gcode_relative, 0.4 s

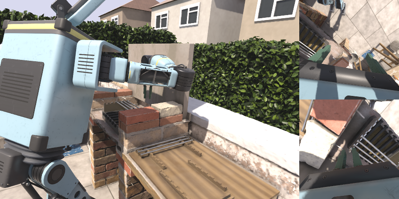R 425 -272 239, 0 0 -100, -28 96 0, 19. L 342 308 400, 0 0 -100, 0 100 0, 110. Base. Camera -538 -707 506, 89 39 -26, 41 -91 5

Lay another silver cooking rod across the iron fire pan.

T1 G91 G1 X-56.9 Y-93.7 Z6.5 A-0.1 B-0.3 C-18.1 S19.2
